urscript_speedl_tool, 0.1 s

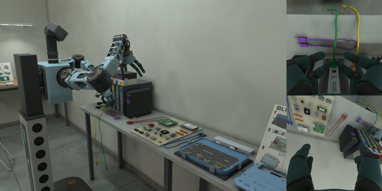R -65 187 1362, 27 85 45, -86 0 52, 112, tips 19 -66 131, 19 66 131, -19 66 131, -19 -66 131. L -263 481 1659, 19 97 16, -62 -1 78, 37, tips 19 26 111, 19 -26 111, -19 -12 130, -19 12 130. Base. Camera 1324, 0 24 97, 100 1 0

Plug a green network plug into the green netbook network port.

speedl(in_tool([0.000, 0.000, 0.000, 0.00, 0.00, 0.00]), a=5) # right
rq_move(0) # right
set_thumb([0.000, 0.000, 0.000]) # right
set_index([0.000, 0.000, 0.000]) # right
set_middle([0.000, 0.000, 0.000]) # right
set_ring([0.000, 0.000, 0.000]) # right
speedl(in_tool([0.000, 0.000, 0.000, 0.00, 0.00, 0.00]), a=5) # left
rq_move(172) # left
set_thumb([0.000, 0.000, 0.000]) # left
set_index([0.000, 0.000, 0.000]) # left
set_middle([0.000, 0.000, 0.000]) # left
set_ring([0.000, 0.000, 0.000]) # left
set_base([0.000, 0.000, 0.00])
